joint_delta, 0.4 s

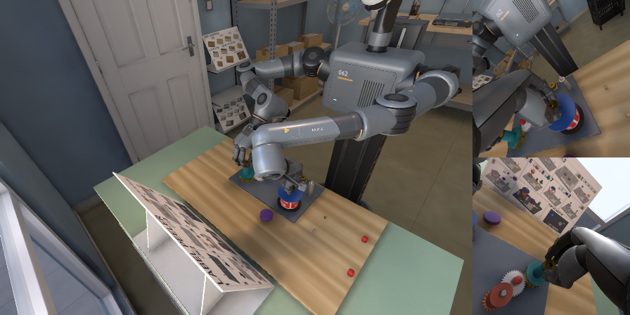R joints 49 69 -57 128 36 -78 79, 571 -169 103, 8 -2 -100, 99 -12 8, 18, tips 14 28 123, 25 62 124, 6 63 125, -13 40 64. L joints 92 16 -78 37 128 -115 -125, 573 23 107, -8 -1 -100, 98 17 -8, 16, tips 20 -32 123, 25 -65 125, 6 -63 124, -14 -42 57. Torso joints 606. Base. Camera 1032 287 662, -52 -57 -64, -70 71 -6

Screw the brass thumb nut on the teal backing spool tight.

R517463488490483409585484t508538483i499481493m500478489r500500495 L501506500512502498500485t494465483i498522491m500517492r500500500 B500500500
